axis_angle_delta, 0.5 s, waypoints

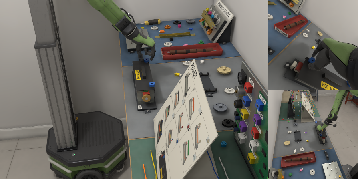R 375 -380 100, 0 0 -100, 100 -5 0, 16, tips 15 25 125, 16 67 126, 7 45 69, -10 41 62. Base. Camera 175 -1815 843, 8 84 -53, 99 -13 -6

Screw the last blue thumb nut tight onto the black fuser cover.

position: 0.0 0.0 0.0; gripper: 0.0; thumb: -0.9 1.6 -0.1; index: 1.0 -1.6 -0.3; middle: 0.0 0.0 -0.1; ring: 0.0 0.0 0.0
base: 0.0 0.0 0.0
